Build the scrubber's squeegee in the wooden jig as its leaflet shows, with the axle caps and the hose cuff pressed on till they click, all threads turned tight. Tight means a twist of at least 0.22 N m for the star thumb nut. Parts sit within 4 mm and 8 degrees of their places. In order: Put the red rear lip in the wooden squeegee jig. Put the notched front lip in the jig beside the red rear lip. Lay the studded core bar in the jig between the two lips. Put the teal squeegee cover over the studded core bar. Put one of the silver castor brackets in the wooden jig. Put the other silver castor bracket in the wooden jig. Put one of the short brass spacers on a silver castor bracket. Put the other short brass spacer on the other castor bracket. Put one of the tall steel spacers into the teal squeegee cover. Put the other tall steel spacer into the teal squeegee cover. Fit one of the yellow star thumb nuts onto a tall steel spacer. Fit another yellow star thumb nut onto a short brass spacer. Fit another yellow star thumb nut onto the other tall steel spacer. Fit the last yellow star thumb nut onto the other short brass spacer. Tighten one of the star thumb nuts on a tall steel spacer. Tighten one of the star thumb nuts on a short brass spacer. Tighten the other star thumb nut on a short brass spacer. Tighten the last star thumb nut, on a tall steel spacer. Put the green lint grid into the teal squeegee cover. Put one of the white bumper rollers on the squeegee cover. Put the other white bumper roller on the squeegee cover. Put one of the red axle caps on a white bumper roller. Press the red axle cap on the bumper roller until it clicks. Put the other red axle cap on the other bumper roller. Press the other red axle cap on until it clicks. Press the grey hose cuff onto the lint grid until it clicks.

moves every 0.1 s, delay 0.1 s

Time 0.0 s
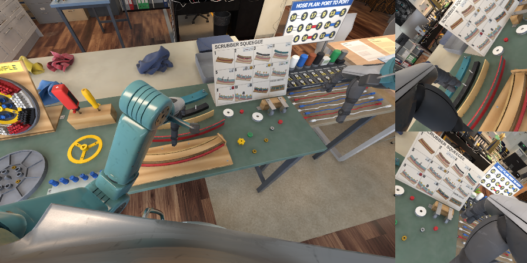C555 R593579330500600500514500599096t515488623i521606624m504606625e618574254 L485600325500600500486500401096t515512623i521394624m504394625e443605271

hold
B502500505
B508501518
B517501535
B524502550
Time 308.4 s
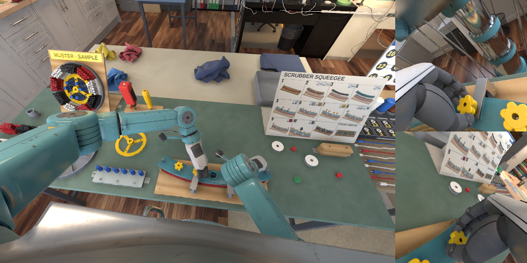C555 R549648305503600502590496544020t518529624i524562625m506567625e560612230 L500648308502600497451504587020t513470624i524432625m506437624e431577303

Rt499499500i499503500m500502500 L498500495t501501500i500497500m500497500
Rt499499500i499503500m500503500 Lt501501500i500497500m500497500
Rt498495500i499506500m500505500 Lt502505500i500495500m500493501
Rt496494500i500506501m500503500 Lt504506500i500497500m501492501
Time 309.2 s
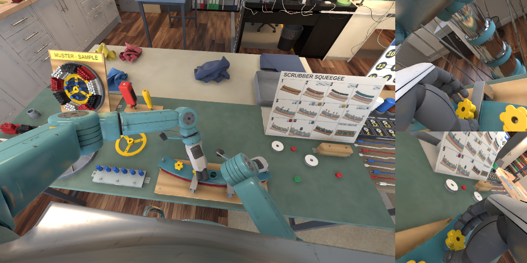C555 R550648305504600502590496544038t514520624i524572625m506572625e561612230 L500648307501600497452503588038t517480624i524427626m507427625e431578303

R499500501500478501500 L500500502500478500500t499498500
R499500501500459500500e549495486 L500500502500459500500t499498500
R499500500500451500500 L499500501500450500500
R500500499500450500500 L499500500500449499500
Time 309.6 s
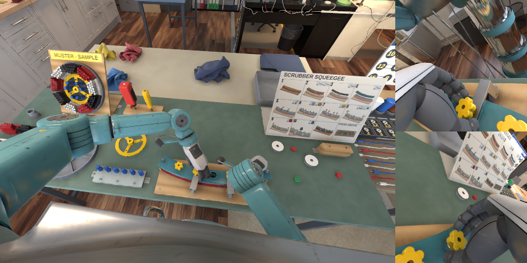C555 R550648306503600503566496575036t515521624i524572625m506572625e578610225 L500648308502600498422502563036t516479624i524427626m507428625e418579299

R500500499500451500500e563478497 L499500499500451499500e465513472
R500499499500453500500 L499499499500453499500e473521466
R500499499500453501500 L500500499500452499500
R500500499499451501500 L500500499501451499500
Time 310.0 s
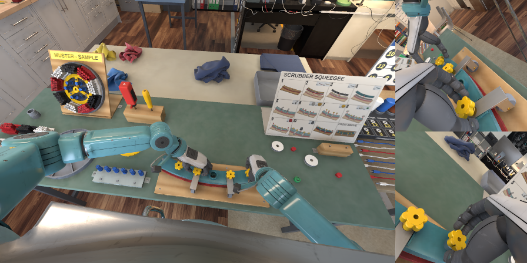C555 R549648305501600504502496600036t515521624i524572625m506572625e602599226 L499648308502600500400502497036t516479624i524427626m507428625e407586286

R501500499499450501500 L500499500501450500500
R501499500499450501500 L500499501501449500500
R502499500500452501500 L500499500501449500500i499501500
R503499501500455501500 L499500500501452500500
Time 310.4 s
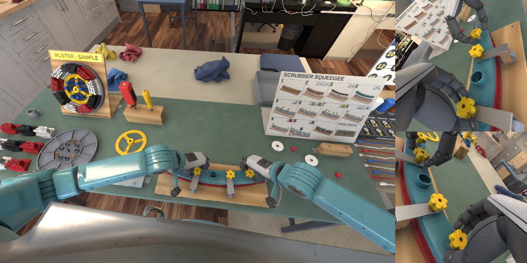C555 R549648304499600502435498576036t515521624i524572625m506572625e618583239 L499648308502600501427503431036t516479624i524427626m507428625e412601267

R503499502500458501500 L499500499501455500500
R503499502499458501500 L499500499501456501500
R501499502499457501500 L500500499501456501500
R500499501500454501500 L501500499501454501500e553511477
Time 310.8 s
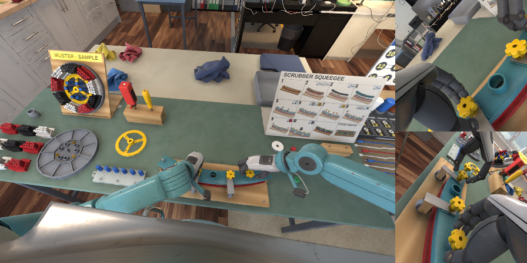C555 R550648305498600501403498523036t515521624i524572625m506572625e618576252 L499648308501600503485503401036t516479624i523428625m507428625e429610252

R500499501500451500500 L501500498500450501500
R500499501499460500500 L501500498500459501500
R500499501499480500500 L501500498500479501500
hold
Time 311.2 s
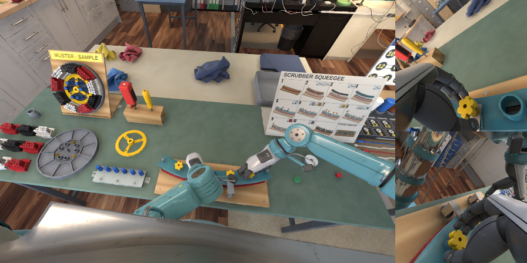C555 R550648305496600499407496464036t515521624i524572625m506572625e610577263 L499648307499600503544503410036t516479624i523428625m507428625e448611247

hold
R499500500500500500500
hold
hold
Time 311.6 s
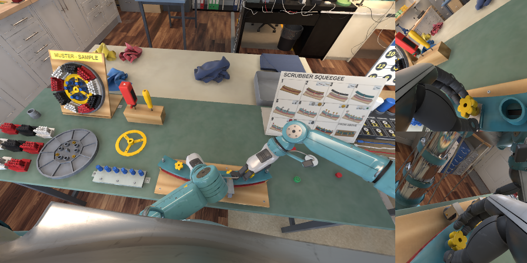C555 R550648305497600499407496462036t515521624i524572625m506572625e610577263 L499648307499600503545503411036t516479624i523428625m507428625e448611247

R501500500
Rt500503500i500498500m500497500 Lt499498500i500503500m500502500
R502501500t500509500i500492500m500491500 L500500499t499493500i500509500m500508500
R502501499t500503500i500497500m500498500 L499500499t500497500i500503500m500502500
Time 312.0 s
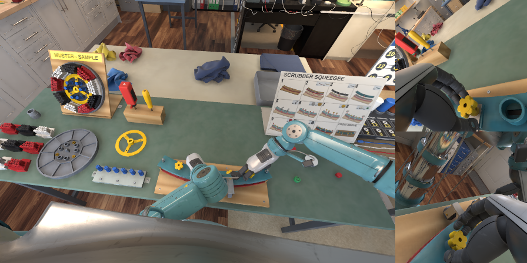C555 R550648305497600499407496462030t515524624i524569625m506569626e611577263 L499648307499600503545503411030t515476624i524431626m507431625e448611247

R502500499t501507499i499498500m500497499 L499500498t501494499i500503499m500502499
R502500499t502514496i499495499m500494497 Lt501487497i499506498m500504498
R502500499t502522492i498490497m500488495 L499500498t502479493i498511496m499509496
R501500499500502500500t501517494i499492497m500489495 L499500498500504500500t502481493i498512496m499508497
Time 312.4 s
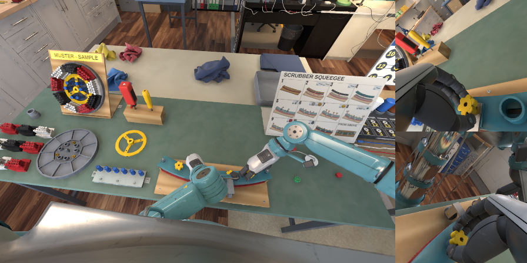C555 R551648304497600499407496462020t516532623i523565625m506569625e611577262 L499648306499600503545503411020t515469623i524431625m506436623e448611246

R500500499500515500500t501511496i499496498m500490496e510496491 L498501500500523500500t502485495m500504499e470500508
R500500498500529499500t502513496i499495499m500489496 L497501501500544500500t502484495i498514497m500504499
R499500498500536500500t502516495i499494499m500488496 L497500502500554500500
R500500499500537500500t502517494i499493498m500487495 L498501502500556500500t500481493i498517495m500507498e437484532
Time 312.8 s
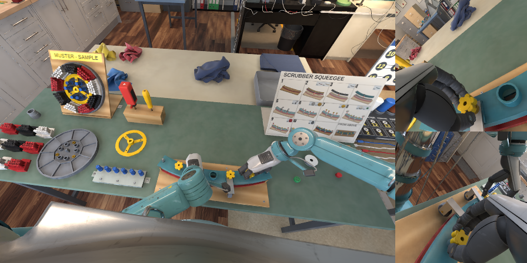C555 R551648304497600500400497496020t515532623i523565624m506569625e617576256 L498648307500600504494504400019t517468623i524431625m506437623e430610252

R500500499500537500500t502520493i499491498m500485495 L499501502500557500500t500481493i498518495
R500500499500537500500m500484495 L500501502499557500500
R499500499500538500500 L501501501499557500500
R499500499500537501500 L501501500499556500500
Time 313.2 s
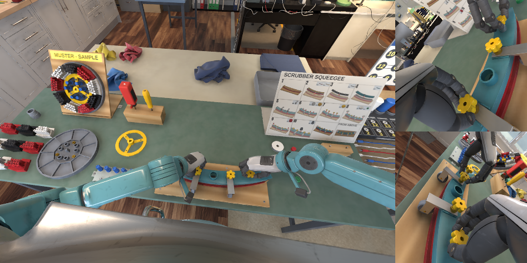C555 R550648304498600501412498548019t515533623i524564625m507569625e621575246 L499648308502600503423503437018t516468623i524432625m506437623e409598270

R499500500501535501500 L501501500499553500500
R499500500501533500500 L501501499498549500500
R500500500501529500500 L500501500499539499500
R501500501500522500500 L500500499499527499500
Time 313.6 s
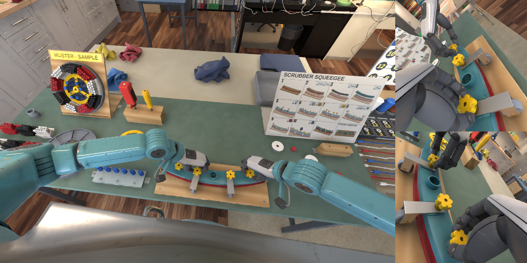C555 R549648303498600503444496582019t515532623i524563625m507569626e618584236 L499648309503600501400503500018t516468623i524432625m506438623e407584289

R501500501500516500500 L500500498499518500500
R502500501500511500500 L500501498499512500500
R502500501501507499500 L500500497500507500500t499480493
Rt504520493
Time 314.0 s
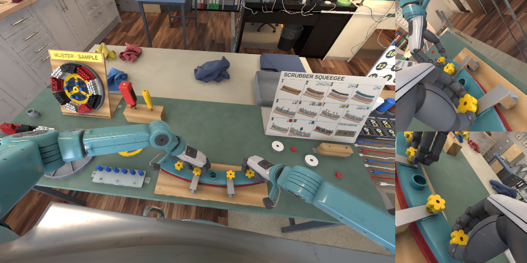C555 R549648304498600503459496591019t514532623i524563625m507569626e615588233 L499648309504600500402504518018t517468623i523432626m506438623e410582292

hold
hold
hold
R501500501500513500500
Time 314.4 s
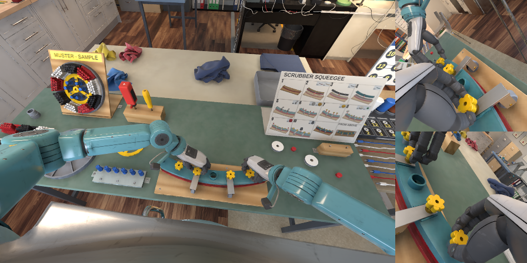C555 R549648304499600504459496591019t515532623i524563625m507569626e615588233 L499648309504600500402504518018t517468623i523432626m506438623e410582292

R501500501500525500500 L499501497499500501500
R501500501500531500500
R501500502500531499500t506520493m498484494 Lt498480493
R502500502500526499500 L500501497500507500500
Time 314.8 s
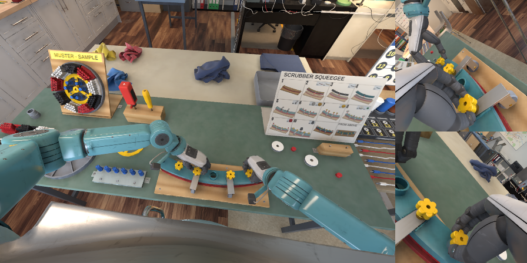C555 R548648304499600504497496600019t513532623i524563625m507569626e604598228 L499648309504600499402504517018t517468623i523432626m506438623e410582293

R502500501500520499500 L500501497500513500500
R503500501500514499500 L500501498500513500500
R503500501500510500500 L500500497499510501500
Rt508521492m499484493 L500500497499506501500
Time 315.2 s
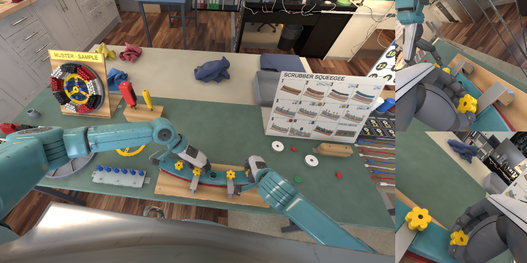C555 R548648304500600504518496598019t513531623i524562625m507569626e597602227 L500648309504600499405504532018t516468623i523432626m506438623e412581294

hold
hold
R503500500500500499500
Rt509522492i498494498 Lt497480493m500506498
R503500500500507499500
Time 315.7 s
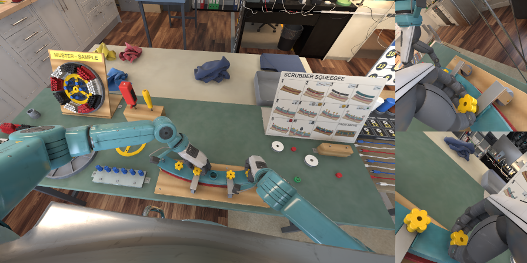C555 R548648304500600504519496598019t513531623i524562624m507568625e597603226 L500648309504600499406504533018t516468623i523432626m506438623e413581295

R503500500500513499500e487506502
R503500500499513499500
R503500500499510499500
R504500500500506499500t510522492m498483493
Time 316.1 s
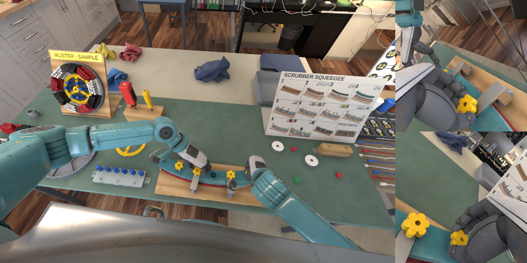C555 R548648305501600503532497595020t513531623i524562625m507569625e592605227 L500648309504600499406504534018t516468623i523432626m506438624e413581295

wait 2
Rt508517494i498495498m498487495 Lt497485495i499513497m500504499
Rt503506499i499498500m499495499 Lt499495498i500504499m500502499
Rt500499500i500501500m500501500 Lt500501500i500499500m500499500
Rt500499500i500501500 Lt500501500i500499500m500499500
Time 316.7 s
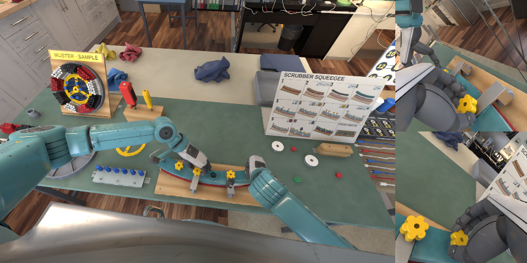C555 R548648305501600504534496594021t513530624i524563625m507569626e591605227 L500648309504600499406504534020t516469623i523431626m505438624e413581295

Rt501499500i500502500m500502500 Lt500502500i500499500m500498500
Rt501498500i499503500m500502500 L500501498500501500500t500502500i500498500m500497500
Rt501493500i500508500m500505499 Lt500507500i500495499m501492500
Rt501492500i499510500 Lt499508500i500494499m501489501
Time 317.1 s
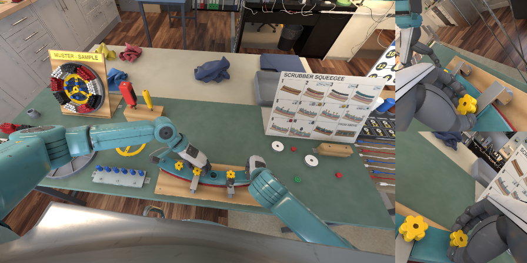C555 R549648305502600504536496593029t514526624i525568625m507573626e591605227 L499648309504600499406504534027t516473623i523428626m505435623e413581295

Ri498508500m499502499 Lt499506501i500497500m502489502
Ri499504500m499498500 Li500501501
R498499500t501499501i500500501 L499499500i500503500m500499501
R499494500 L499494500t500501500m500502500
